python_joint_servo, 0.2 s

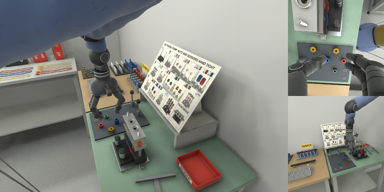R joints 116 35 -119 130 -66 7 22, 575 -137 977, 0 1 -100, -94 35 0, 53, tips 0 -39 176, 15 37 178, -15 37 178. Torso joints 704. Camera 284 -696 1435, 57 63 -53, 73 -68 -2
arm.servo_j([2.018, 0.608, -2.073, 2.278, -1.153, 0.121, 0.387])
arm.gripper.move(0.053)
arm.move_thumb(0.000, -0.039, 0.176)
arm.move_index(0.015, 0.037, 0.178)
arm.move_middle(-0.015, 0.037, 0.178)
torso.move(0.704)

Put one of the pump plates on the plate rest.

arm.servo_j([2.090, 0.637, -2.047, 2.285, -1.186, 0.212, 0.372])
arm.move_middle(-0.015, 0.038, 0.178)
